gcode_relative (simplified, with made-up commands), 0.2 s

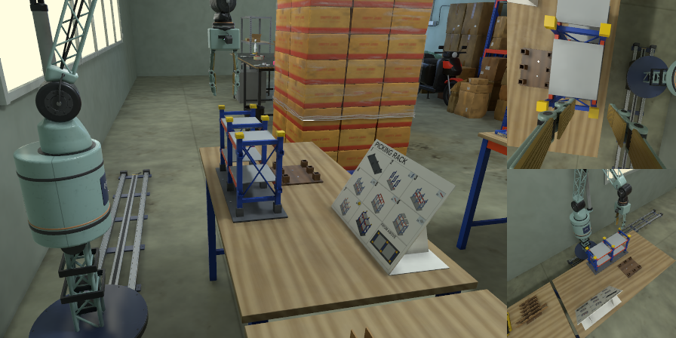R 650 90 387, 0 0 -100, -100 9 0, 70. Base. Camera 294 -1469 658, 28 89 -37, 96 -29 1

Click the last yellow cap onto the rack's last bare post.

M2
